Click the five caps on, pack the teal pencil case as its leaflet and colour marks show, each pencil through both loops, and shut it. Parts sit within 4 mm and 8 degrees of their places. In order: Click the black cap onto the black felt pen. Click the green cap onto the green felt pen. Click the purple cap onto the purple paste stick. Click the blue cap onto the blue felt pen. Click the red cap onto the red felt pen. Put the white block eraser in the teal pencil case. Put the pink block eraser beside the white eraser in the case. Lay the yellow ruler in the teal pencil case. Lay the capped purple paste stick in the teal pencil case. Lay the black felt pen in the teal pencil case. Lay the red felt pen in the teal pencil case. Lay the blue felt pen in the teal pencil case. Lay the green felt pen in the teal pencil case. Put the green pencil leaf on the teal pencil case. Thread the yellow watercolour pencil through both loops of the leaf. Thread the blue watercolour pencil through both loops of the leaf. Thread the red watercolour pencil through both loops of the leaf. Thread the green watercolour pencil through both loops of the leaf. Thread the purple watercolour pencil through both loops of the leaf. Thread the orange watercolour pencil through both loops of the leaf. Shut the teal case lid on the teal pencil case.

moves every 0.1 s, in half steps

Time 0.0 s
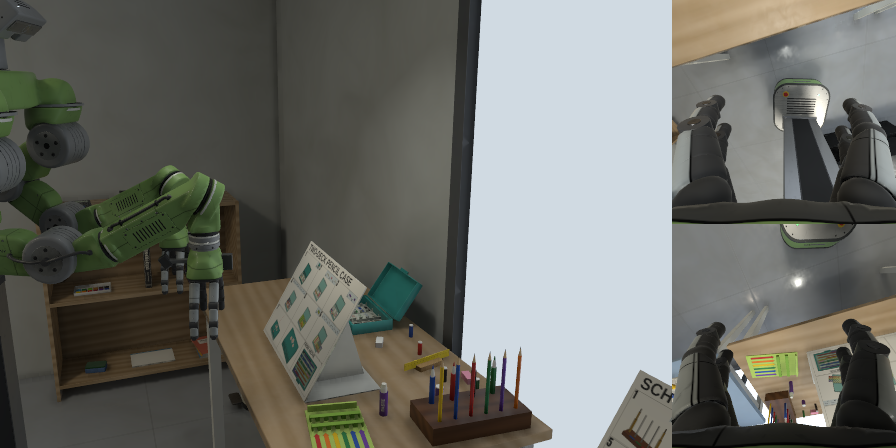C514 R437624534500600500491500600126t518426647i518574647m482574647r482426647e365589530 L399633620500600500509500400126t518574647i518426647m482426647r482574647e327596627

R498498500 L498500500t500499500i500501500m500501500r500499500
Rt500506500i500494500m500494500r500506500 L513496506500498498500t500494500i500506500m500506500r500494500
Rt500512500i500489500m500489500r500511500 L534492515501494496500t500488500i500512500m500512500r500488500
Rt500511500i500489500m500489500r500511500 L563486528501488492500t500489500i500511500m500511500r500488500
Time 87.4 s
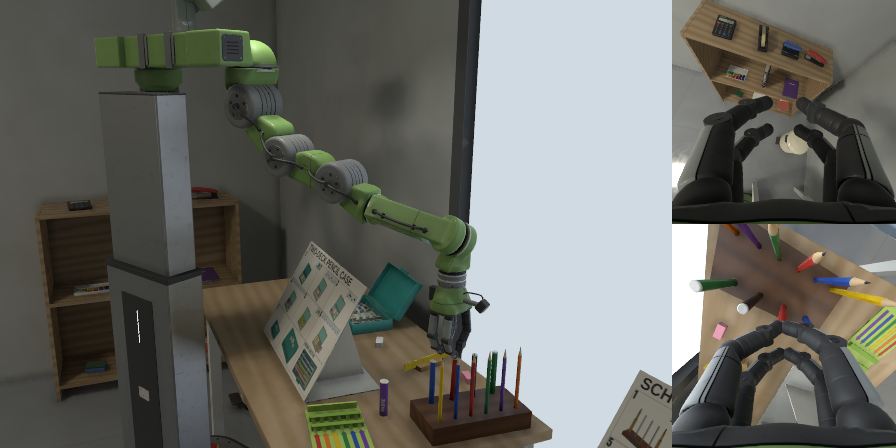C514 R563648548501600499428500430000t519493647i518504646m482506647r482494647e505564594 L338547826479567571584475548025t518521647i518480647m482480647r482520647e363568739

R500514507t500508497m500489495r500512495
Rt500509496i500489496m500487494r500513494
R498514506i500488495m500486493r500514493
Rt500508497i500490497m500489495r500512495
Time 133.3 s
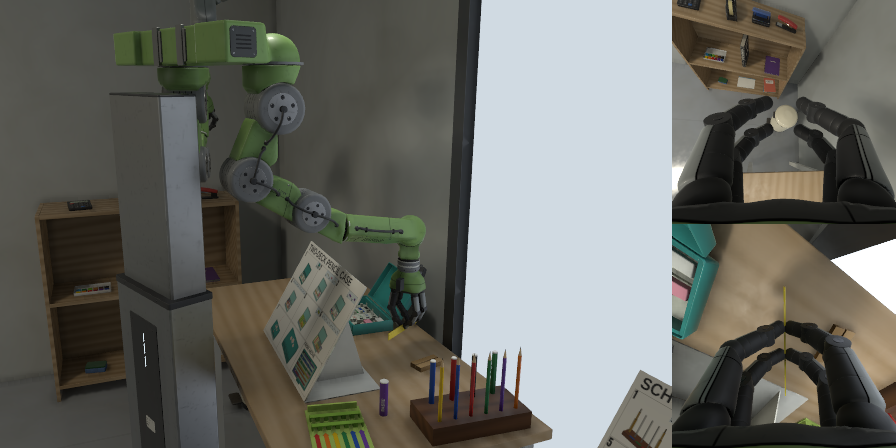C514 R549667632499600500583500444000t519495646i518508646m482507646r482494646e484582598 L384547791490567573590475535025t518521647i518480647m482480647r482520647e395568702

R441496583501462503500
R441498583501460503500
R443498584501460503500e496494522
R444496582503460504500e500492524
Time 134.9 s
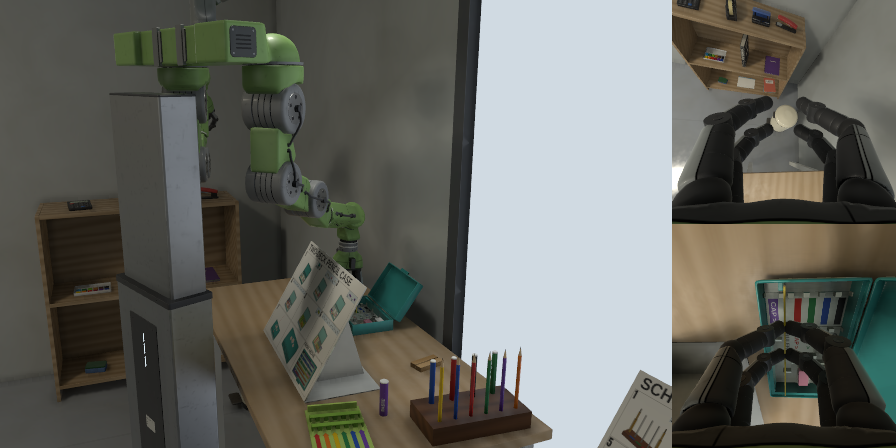C514 R511671688496600497595505531000t519495646i518508646m482507646r482494646e483580624 L384547792490567573590475535025t518521647i518480647m482480647r482520647e395568702

R502502496
hold
hold
hold
hold
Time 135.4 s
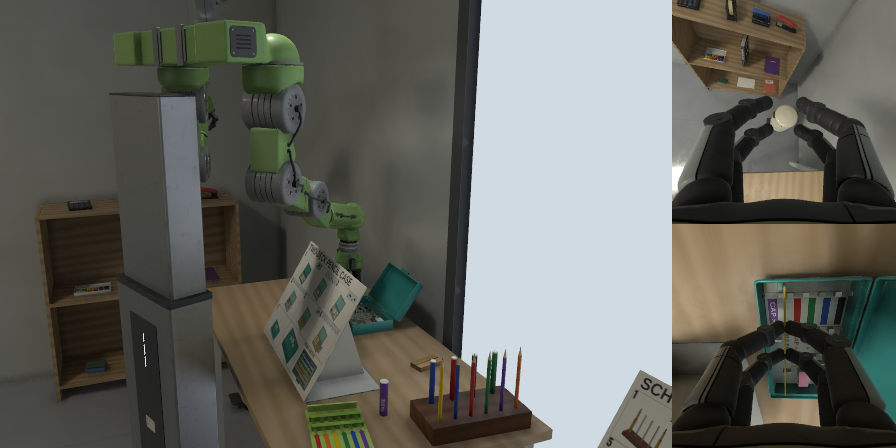C514 R511671688496600498595504531000t519495646i518508646m482507646r482494646e483580624 L384547791490567573590475535025t518521647i518480647m482480647r482520647e395568702

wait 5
R502498496
hold
hold
hold
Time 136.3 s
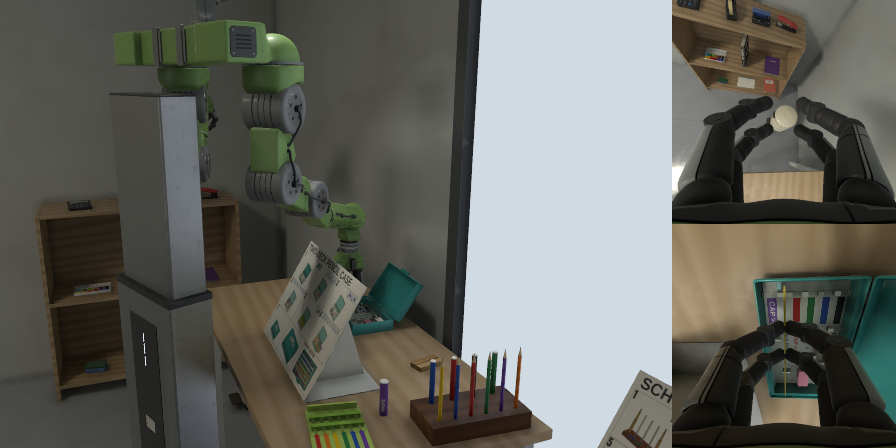C514 R511671688496600498595504531000t519495646i518508646m482507646r482494646e483580624 L384547791490567573590475535025t518521647i518480647m482480647r482520647e395568702

R501512498
R502526496502498501500
R502530496
R501526498503498499500
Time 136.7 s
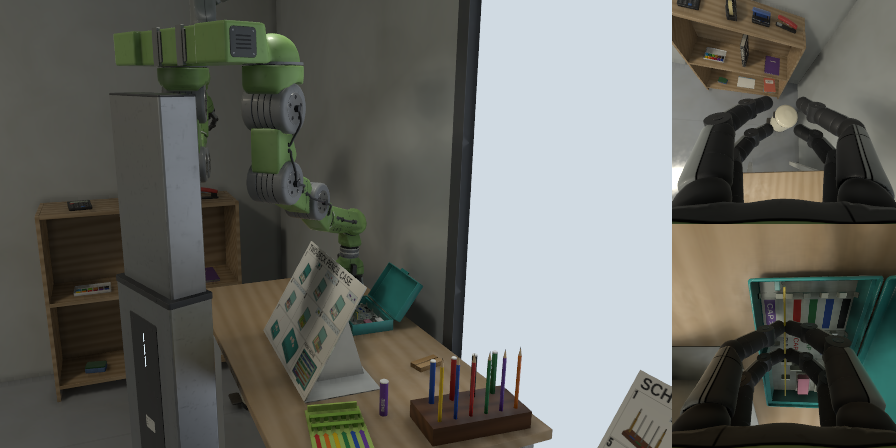C514 R512676688496600499595505532000t519495646i518508646m482507646r482494646e484582625 L384547791490567573590475535025t518521647i518480647m482480647r482520647e395568702

R500520500
R498516499
hold
hold
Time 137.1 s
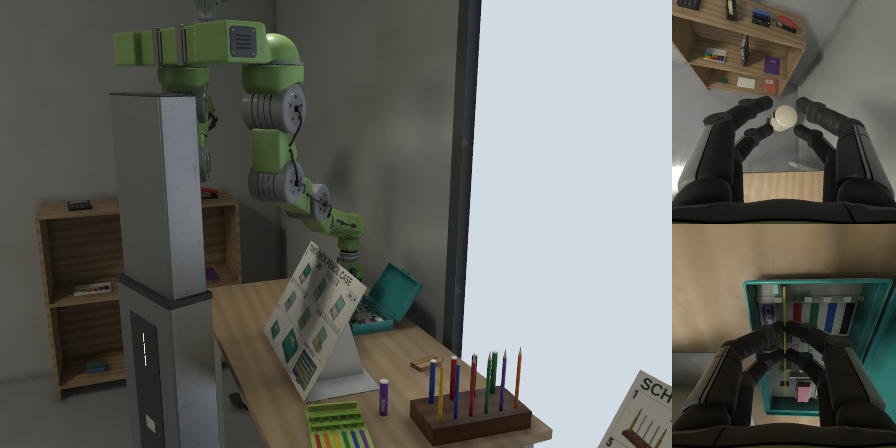C514 R511679688496600499595504532000t519495646i518508646m482507646r482494646e484583626 L384547791490567573590475535025t518521647i518480647m482480647r482520647e395568702

hold
Rt500505498i500493497m500493497r500506498
Rt500499500i500499500m500499500r500501500
Ri500501500m500501500r500499500
Rt500499500i500502500m500502500r500499500
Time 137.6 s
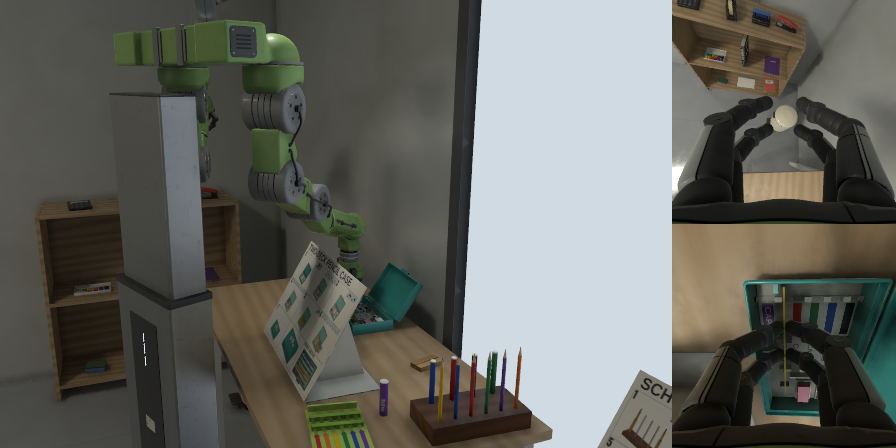C514 R511679688496600499595504532000t519493647i518509646m482509646r482493647e484583626 L384547791490567573590475535025t518521647i518480647m482480647r482520647e395568702

Rt500498499i500502499m500502499r500498499
Rt500497500i500503500m500503500r500497500
Rt500494500i500505500m500505500r500495500
Ri500504501m500504501r500495501
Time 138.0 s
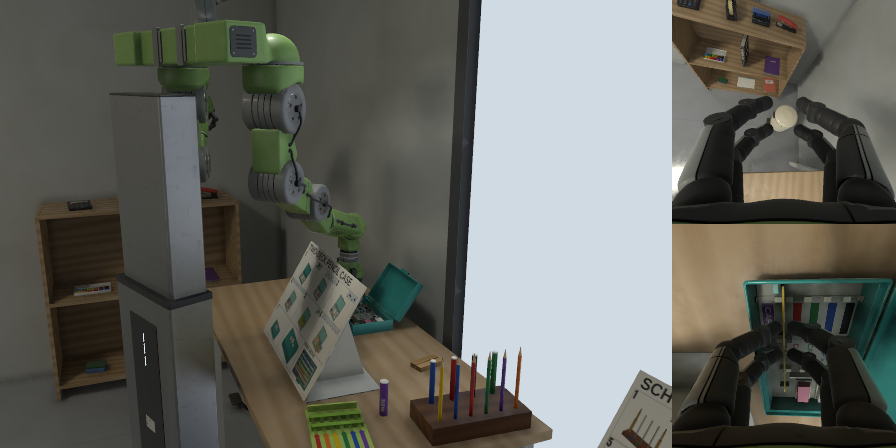C514 R511679688496600499595504532006t519490646i518512646m482512646r482490646e484583626 L384547791490567573590475535025t518521647i518480647m482480647r482520647e395568702

Rt500496500i500502500r500496500
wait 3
Ri500500501
hold
hold
R501494498
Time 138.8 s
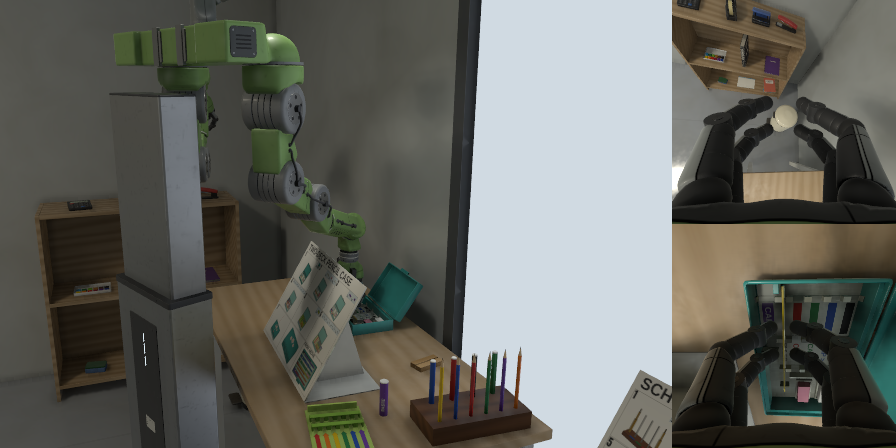C514 R511679688496600499595504532012t519486646i518514647m482514647r482486646e484583626 L384547791490567573590475535025t518521647i518480647m482480647r482520647e395568702

R501490498
R499486497
R499484497
R501484498
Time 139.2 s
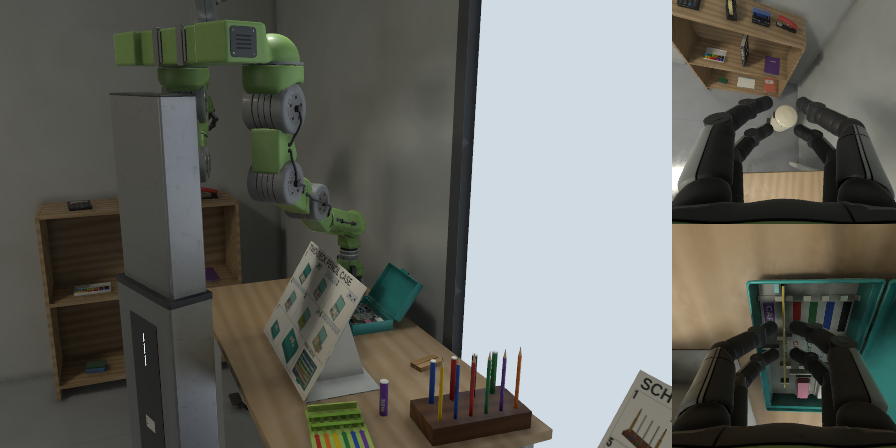C514 R511676689496600499595504532012t519486646i518514647m482514647r482486646e484582625 L384547791490567573590475535025t518521647i518480647m482480647r482520647e395568702

hold
R501496498
hold
hold
R506476492500502500500t500494500i500506500m500506500r500494500
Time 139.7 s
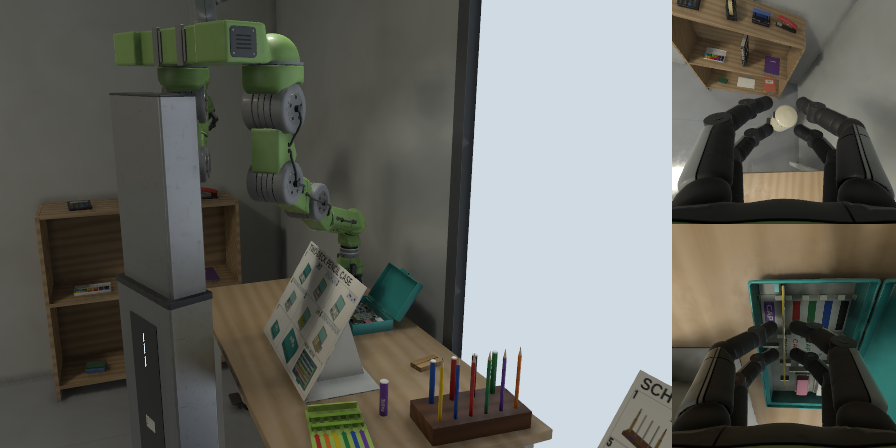C514 R512675689496600499595504532012t519486646i518514647m482514647r482486646e484582625 L384547791490567573590475535025t518521647i518480647m482480647r482520647e395568702

R517454484500508500500t500491500i500509500m500509500r500491500
R540442468500520500500
R561444449500530500500m500505500r500495500
R574444437500536500500
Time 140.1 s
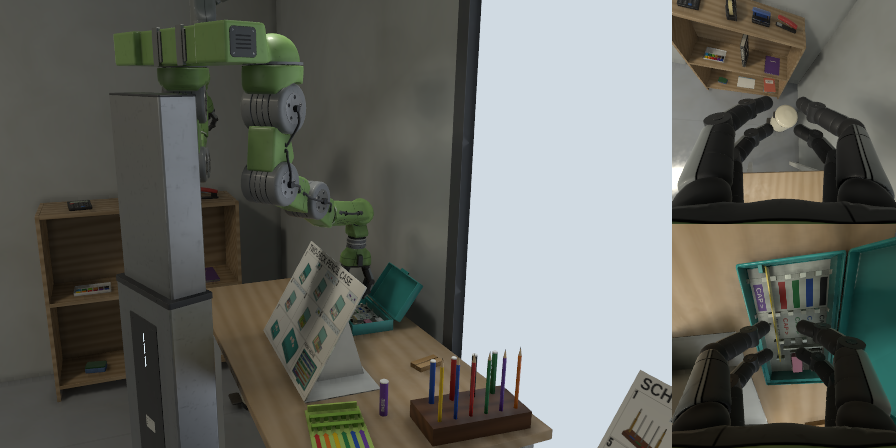C514 R519665683496600500598504520029t519477646i518522647m482522647r482478646e484580619 L384547791490567573590475535025t518521647i518480647m482480647r482520647e395568702

R576448432498538499500e514480469 Le501500503
R572454428498538499500
R568460426498538499500
R562468421497540501500
